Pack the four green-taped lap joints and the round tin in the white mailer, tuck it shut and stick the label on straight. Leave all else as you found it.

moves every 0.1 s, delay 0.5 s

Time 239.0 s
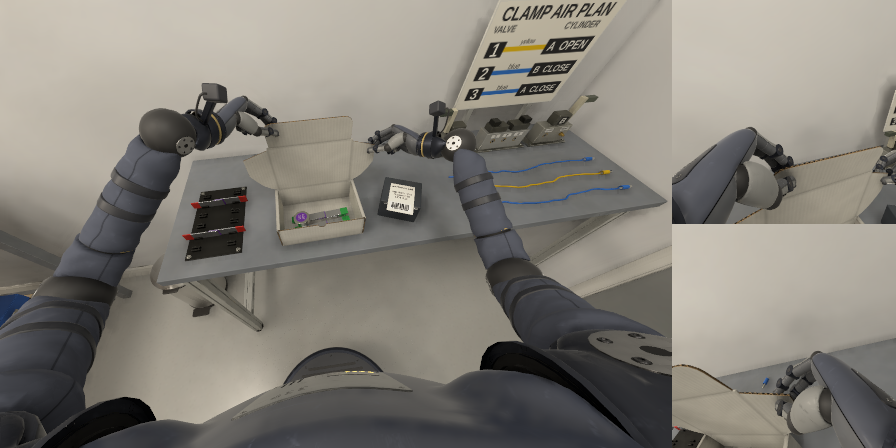C555 R529598385412547497496500600000t513542622i524553623m501556624r490542556l478542551e595609292 L468576370562568538518535408000t517460623i526447626m507449624r491460558l479459553e399594278

L501520493525499505500t499471484i492526487r500498499
L501523495525500505500
L500526498525500505500
L499528500524499505500t498473485
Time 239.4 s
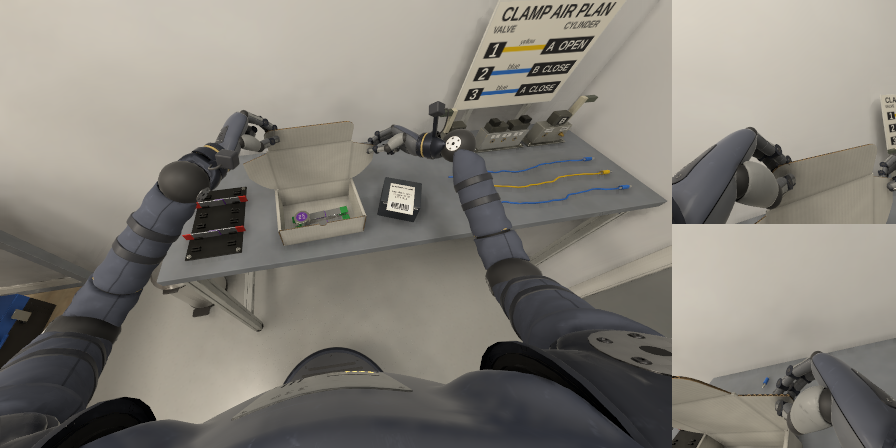C555 R529598385412547496496500600000t513543622i524553623m503557624r490543556l478542551e594609292 L469577365558554561514568428000t518458623i525444627m505449624r490459557l478458551e398605265

L499528502524499505500
L499527503523499505500
Rt506528485i496486494 L499526504521499505500i493523489m500518490
L499521504517500504500
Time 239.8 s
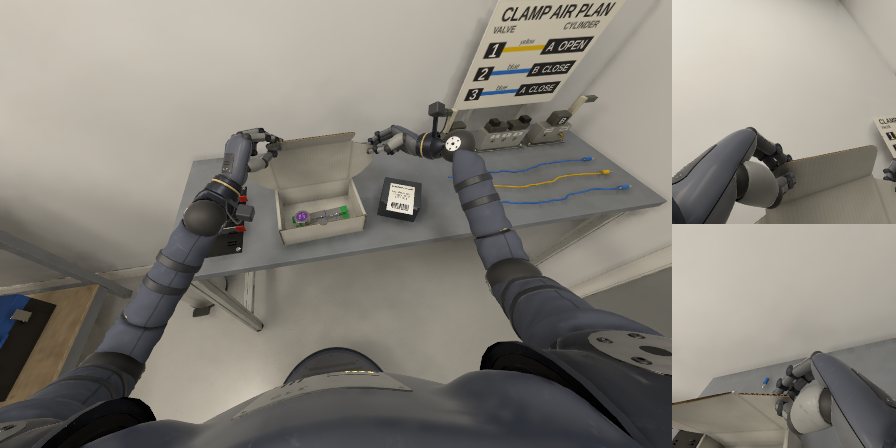C555 R529599385412547497496500600000t514543622i524553623m503556624r490543556l478542551e594609293 L470581361556530577508591459000t519457622i525444627m505448625r490457556l478458551e407618252

L498516503512500502500t501477489i495516493m500514492
L497508501503500501500t500491497i499505498m500505498
L496502499496500500500t501500500i501498500m500499500
L496498497493500499500t501501500i501497500m500499500
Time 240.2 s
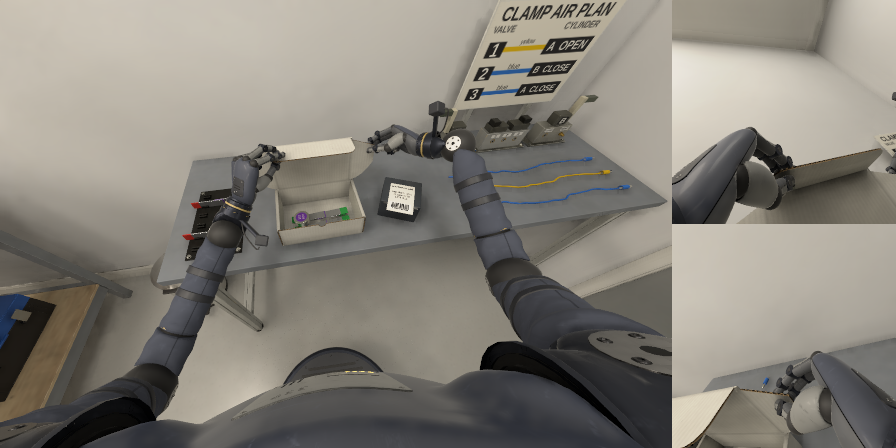C555 R529598385412547497496500600000t514543622i524554623m503556624r490543556l478542551e594609292 L470588361554505584502600493000t516459623i525447626m505446625r490457556l478458550e420627246

L496498497493500499500t500503499i500497499m500498499
L497499498t500504500i499497500m500498499
Lt500511501i501487500m500491499r500502504l500502504
Lt500509501i500489498m501491498r500501504l500501503
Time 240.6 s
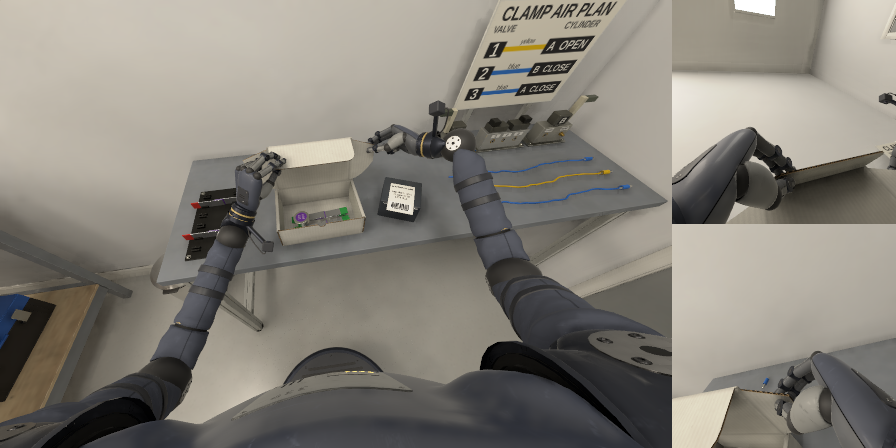C555 R529598385412547497496500600000t514543622i522554624m503556624r490543556l478542551e594609292 L469592361554494584499600507000t515460624i524447626m505445626r490457556l478458550e425628248

Lt499507501i499492498m501493498r500502507l501502505
Li497498498m502497498l500501503
Li497501499m501500499r500500503
Li498503499m501502499r500500502l500500502
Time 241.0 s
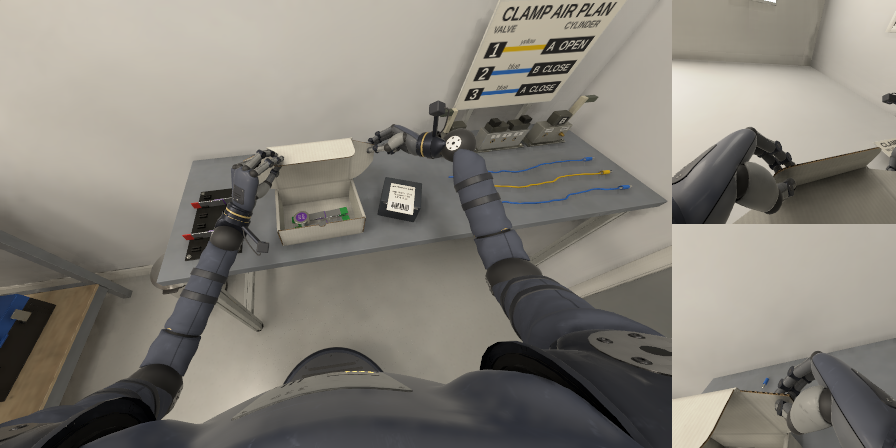C555 R529598385412547497496500600000t514543622i522554624m503556624r490543556l478542551e595609292 L469590359554499584500600501009t516463623i525439626m505439626r490457556l478458551e422627246

Li499505500m500503500r500500502
Lm500504500r500500502l501500502
Li500506500
Li500506500m500504500r500500501l500500501
